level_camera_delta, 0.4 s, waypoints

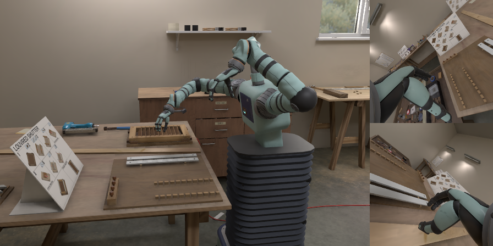R -129 513 1644, -16 95 -28, -53 -32 -78, 39, tips 13 13 104, 20 65 105, 5 65 105. L 143 241 1205, 0 100 0, 89 0 45, 81, tips 13 10 103, 18 -89 104, 3 -90 105. Base. Camera 1441, 0 28 96, 100 0 0

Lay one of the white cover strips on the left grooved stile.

R510500380524446494499t500500500 L500500500500500500500 B500500500
